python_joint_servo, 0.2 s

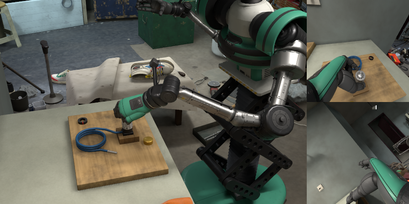R joints -25 -2 78 138 122 -56 13, 267 -433 1093, 77 63 0, 59 -72 36, 96, tips 15 -12 123, 21 106 124, 4 106 125, -13 107 122, -28 104 102. L joints 46 36 -28 98 65 -65 35, 584 107 926, -10 -60 -79, -99 13 2, 28, tips 16 -18 126, 14 -78 127, 7 -44 66, -10 -43 57, -22 -41 51. Torso joints 223. Base. Camera 920 1068 1583, -35 -78 -52, -91 41 0
right.servo_j([-0.441, -0.029, 1.359, 2.402, 2.137, -0.969, 0.221])
right.gripper.move(0.096)
right.move_thumb(0.015, -0.012, 0.123)
right.move_index(0.021, 0.106, 0.124)
right.move_middle(0.004, 0.106, 0.125)
right.move_ring(-0.013, 0.107, 0.122)
right.move_little(-0.028, 0.104, 0.102)
left.servo_j([0.800, 0.635, -0.489, 1.703, 1.126, -1.141, 0.615])
left.gripper.move(0.028)
left.move_thumb(0.016, -0.018, 0.126)
left.move_index(0.014, -0.078, 0.127)
left.move_middle(0.007, -0.044, 0.066)
left.move_ring(-0.010, -0.043, 0.057)
left.move_little(-0.022, -0.041, 0.051)
torso.move(0.223)
base.move(0.000, 0.000, 0.000)

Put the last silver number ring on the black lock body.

left.gripper.move(0.069)
left.move_thumb(0.015, 0.011, 0.123)
left.move_index(0.015, -0.105, 0.124)
left.move_middle(0.006, -0.043, 0.074)
left.move_ring(-0.010, -0.041, 0.063)
left.move_little(-0.021, -0.039, 0.056)
